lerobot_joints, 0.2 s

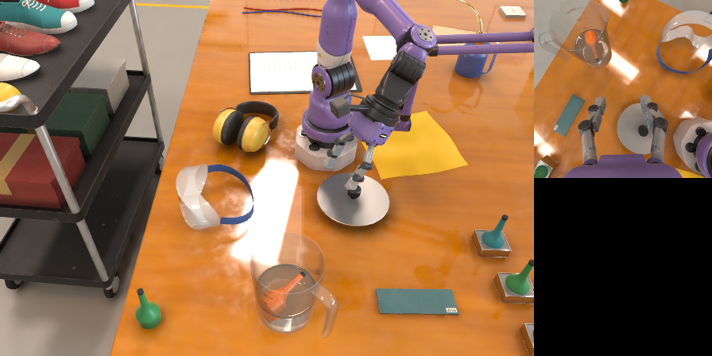R joints -39 -5 122 55 49 -133, 264 16 181, 33 -42 -85, -81 -59 -2, 53. Camera 874 -54 762, -71 -7 -70, -10 100 0
{"j1.pos": -38.8, "j2.pos": -5.3, "j3.pos": 122.4, "j4.pos": 54.5, "j5.pos": 49.3, "j6.pos": -133.5, "grip.pos": 65}

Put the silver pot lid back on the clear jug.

{"j1.pos": -51.5, "j2.pos": -4.5, "j3.pos": 127.2, "j4.pos": 60.1, "j5.pos": 54.4, "j6.pos": -119.5, "grip.pos": 70}
